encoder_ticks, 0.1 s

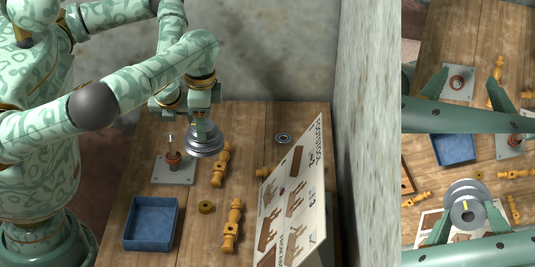R joints 135 22 -112 88 -89 101 -153, 514 -101 1074, -1 1 -100, 0 100 1, 56. L joints 115 14 -107 109 144 -129 44, 419 115 941, 3 50 -86, 100 -8 -1, 66. Torso joints 258. Base. Camera 659 -1313 1992, -10 79 -61, 100 8 -5
3589,2300,772,3055,1033,3201,307,56,3358,2202,825,3285,3688,581,2543,66,258,0,0,2048

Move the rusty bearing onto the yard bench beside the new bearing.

3592,2300,773,3055,1034,3204,306,42,3291,2171,805,3288,3613,623,2579,66,258,0,0,2048
